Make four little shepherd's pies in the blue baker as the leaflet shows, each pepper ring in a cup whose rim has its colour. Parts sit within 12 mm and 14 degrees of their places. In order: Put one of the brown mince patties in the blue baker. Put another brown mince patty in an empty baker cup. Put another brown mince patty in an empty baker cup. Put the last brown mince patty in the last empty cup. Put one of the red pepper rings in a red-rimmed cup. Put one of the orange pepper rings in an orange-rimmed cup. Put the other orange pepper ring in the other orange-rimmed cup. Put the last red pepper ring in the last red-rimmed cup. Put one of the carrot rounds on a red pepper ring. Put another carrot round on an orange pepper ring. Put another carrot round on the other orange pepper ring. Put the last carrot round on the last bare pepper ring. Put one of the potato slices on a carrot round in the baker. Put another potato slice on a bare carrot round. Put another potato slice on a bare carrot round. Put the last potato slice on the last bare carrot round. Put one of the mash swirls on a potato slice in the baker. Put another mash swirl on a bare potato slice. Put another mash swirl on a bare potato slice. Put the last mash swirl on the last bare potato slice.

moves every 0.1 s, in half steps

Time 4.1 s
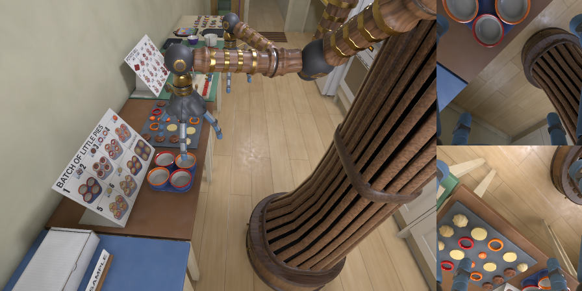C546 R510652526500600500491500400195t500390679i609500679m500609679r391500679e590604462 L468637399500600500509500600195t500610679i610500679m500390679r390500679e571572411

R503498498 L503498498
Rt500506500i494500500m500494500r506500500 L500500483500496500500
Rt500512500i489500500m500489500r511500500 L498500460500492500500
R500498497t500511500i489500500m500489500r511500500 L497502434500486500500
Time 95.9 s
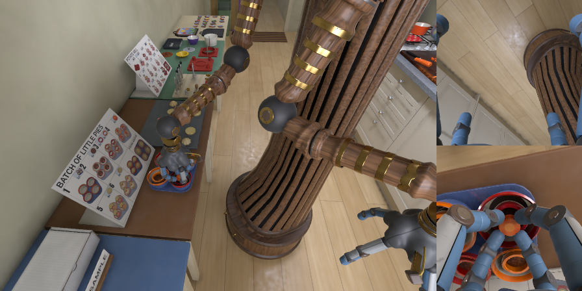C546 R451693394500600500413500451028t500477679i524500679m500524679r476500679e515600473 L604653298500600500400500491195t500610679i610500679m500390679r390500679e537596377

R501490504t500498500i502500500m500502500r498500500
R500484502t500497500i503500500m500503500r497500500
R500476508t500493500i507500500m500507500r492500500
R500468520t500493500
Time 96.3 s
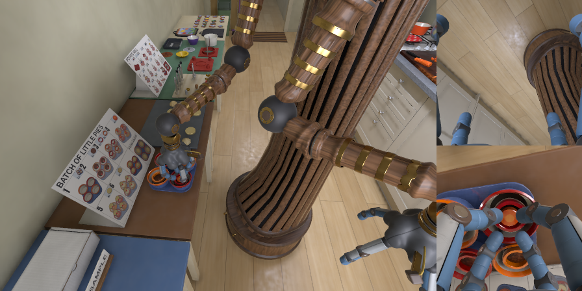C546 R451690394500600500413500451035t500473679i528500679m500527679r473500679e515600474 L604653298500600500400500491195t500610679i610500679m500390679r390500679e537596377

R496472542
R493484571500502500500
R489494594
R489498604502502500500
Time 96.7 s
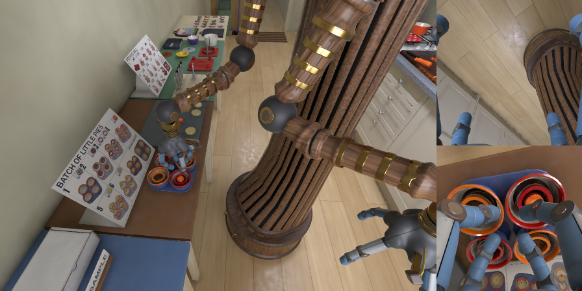C546 R449686408500600499413500451044t500468679i532500679m500532679r468500679e522603482 L604653298500600500400500491195t500610679i610500679m500390679r390500679e537596377

R487500606502504500500
R487502606
R487502606
R489500604500502500500
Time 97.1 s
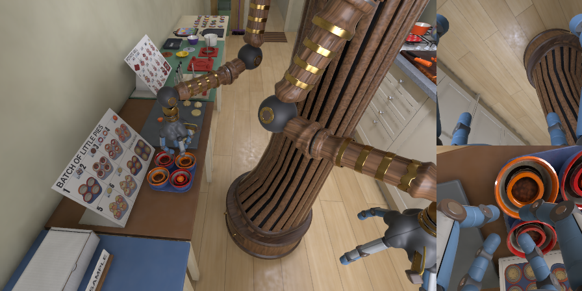C546 R446686431500600500412500453045t500468679i532500679m500532679r468500679e531605490 L604653298500600500400500491195t500610679i610500679m500390679r390500679e538596377

R489498604500504500500
R487500604502504502500
R487500604
R487500604502502500500
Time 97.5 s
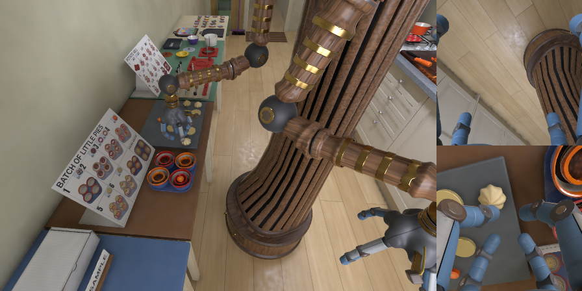C546 R443686454500600500411500455045t500468679i532500679m500532679r468500679e539605495 L604653298500600500400500491195t500610679i610500679m500390679r390500679e538596377

R489500604
R489500604500504500500
R487502606
R487504606502502502500
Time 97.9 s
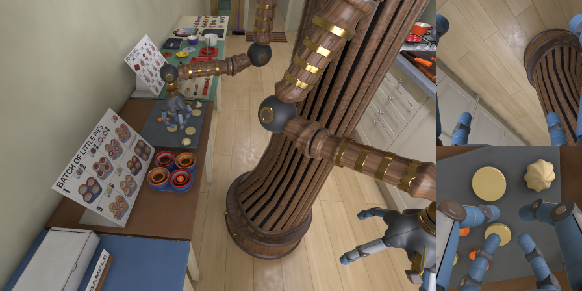C546 R440686477500600499410500457045t500468679i532500679m500532679r468500679e542605497 L604653298500600500400500491195t500610679i610500679m500390679r390500679e537596377

R488508600502502502500
R489512592502504500500
R491514579
R493512560
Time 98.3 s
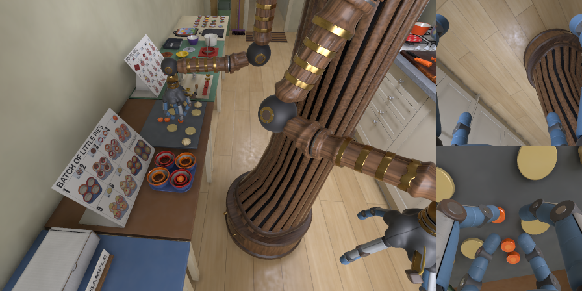C546 R438688495500600499409500458045t500468679i532500679m500532679r468500679e541605498 L604653298500600500400500491195t500610679i610500679m500390679r390500679e537596377

R499508537
R501502516
hold
hold
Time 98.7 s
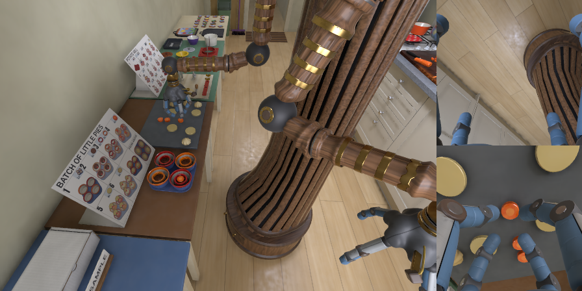C546 R437690502500600500409500458045t500468679i532500679m500532679r468500679e540605498 L604653298500600500400500491195t500610679i610500679m500390679r390500679e537596377

hold
R504518497
R504538497
R504544497
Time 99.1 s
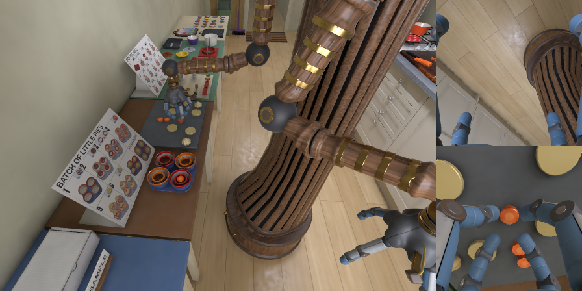C546 R437694502500600500409500458045t500468679i532500679m500532679r468500679e540605498 L604653298500600500400500491195t500610679i610500679m500390679r390500679e537596377

R502538500
R502526502
R502514502
R500506500
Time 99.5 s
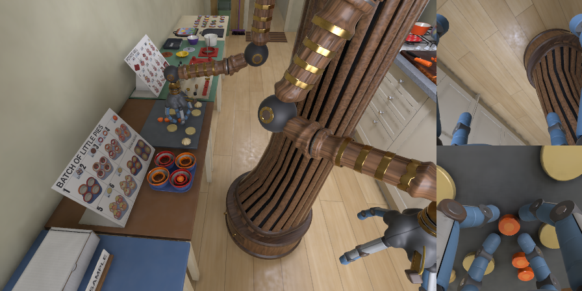C546 R438701502500600500409500458044t500468679i532500679m500532679r468500679e538605498 L603653298500600500400500491195t500610679i610500679m500390679r390500679e537596377

hold
Rm500501500
R502502502r500501500
Rt500503500i497501500m500497500r503501500
Rt500505500i495500500m500495500r505500500
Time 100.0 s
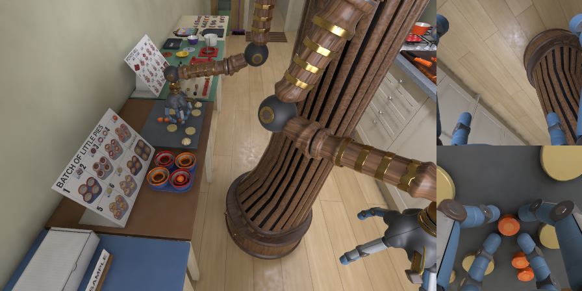C546 R437701501500600500409500458042t500469679i531500679m500531679r469500679e538605498 L604653298500600500400500491195t500610679i610500679m500390679r390500679e537596377

Rt500505500r505500500
Rt500505500i495500500m500495500r505500500
Rt500505500i495500500m500495500r505500500
Rt500505500i495500500m500495500r505500500
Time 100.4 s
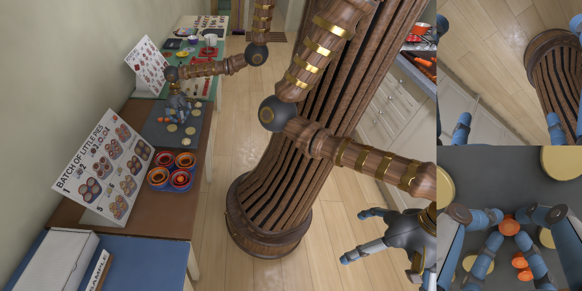C546 R437701501500600500409500458029t500476679i525500679m500525679r475500679e538605498 L604653298500600500400500491195t500610679i610500679m500390679r390500679e537596377

Rt500505500i495500500m500495500r505500500
Rt500501500i495500500m500499500r505500500
Rt500503498i496500498m500496498r504500498
Rt500506496i492500495m500492495r508500495
R502502502t500506497
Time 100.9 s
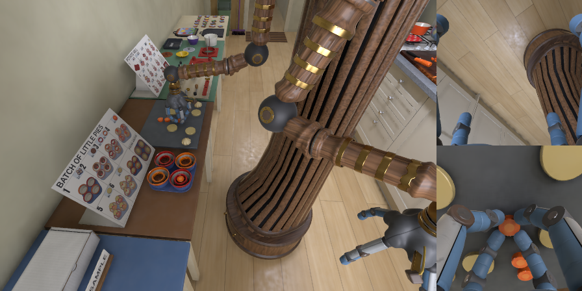C546 R437701501500600500409500458026t500478679i523500679m500523679r477500679e538605498 L604653298500600500400500491195t500610679i610500679m500390679r390500679e537596377

R502490502
R500476502i493500497m500493497r507500497
R500454500
R501440494
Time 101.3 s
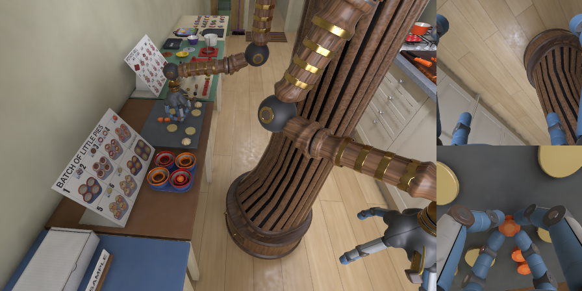C546 R437695501500600500409500458026t500478679i523500679m500523678r477500679e540605498 L603653298500600500400500491195t500610679i610500679m500390679r390500679e537596377

R500440465
R496450436
R492472412
R489492400
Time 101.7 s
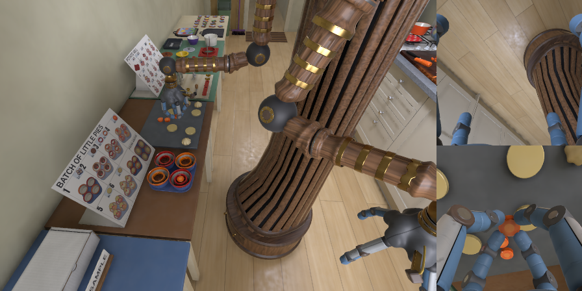C546 R436685489500600500409500458026t500478679i523500679m500523678r477500679e540605497 L604653298500600500400500491195t500610679i610500679m500390679r390500679e537596377

R489500396
R489500398
R491500398
R491498398
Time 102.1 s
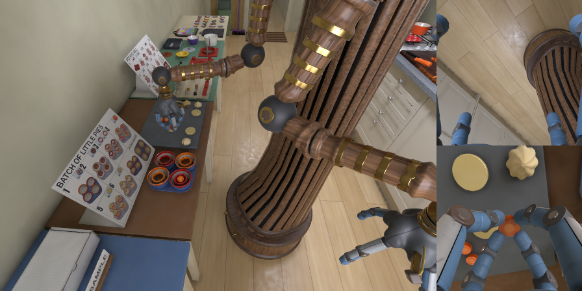C546 R433685466500600501409501458026t500478679i523500679m500523678r477500679e533605494 L603653298500600500400500491195t500610679i610500679m500390679r390500679e537596377

R489498398
R489500398
R491500398
R491500398
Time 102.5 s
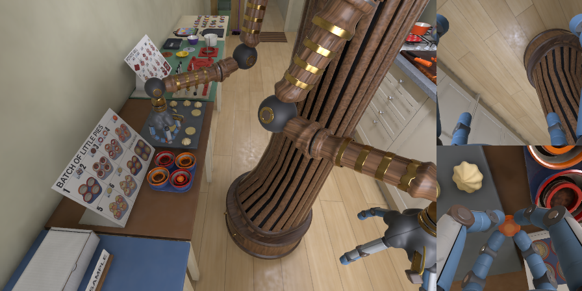C546 R431686442500600501409501458026t500478679i523500679m500523678r477500679e523604488 L604653298500600500400500491195t500610679i610500679m500390679r390500679e537596377

R489498400
R489498400
R489498398
R491498398
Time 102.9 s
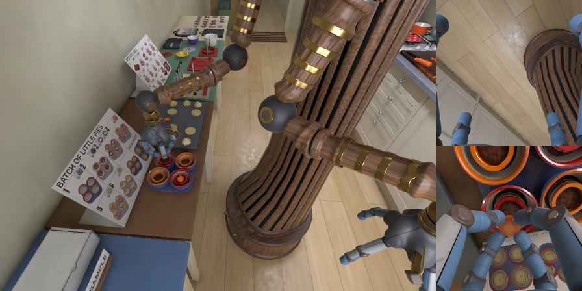C546 R428686419500600501409501458026t500478679i523500679m500523678r477500679e512600479 L604653298500600500400500491195t500610679i610500679m500390679r390500679e537596377

R490498406
R492498416
R493498432
R495498452
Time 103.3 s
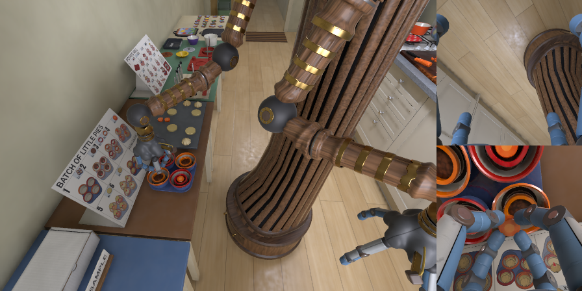C546 R426686400500600501409501458026t500478679i523500679m500523678r477500679e502595468 L604653298500600500400500491195t500610679i610500679m500390679r390500679e537596377

R498498478
hold
hold
hold
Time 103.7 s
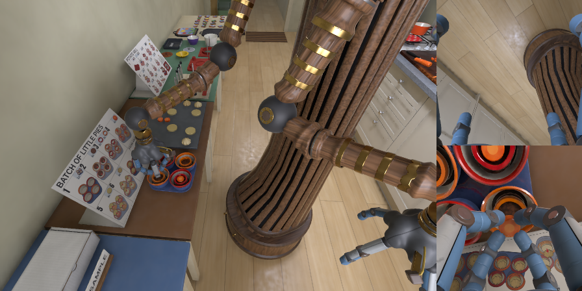C546 R426686397500600500409500458026t500478679i523500679m500523678r477500679e501594466 L604653298500600500400500491195t500610679i610500679m500390679r390500679e537596377

R500498502
hold
hold
hold
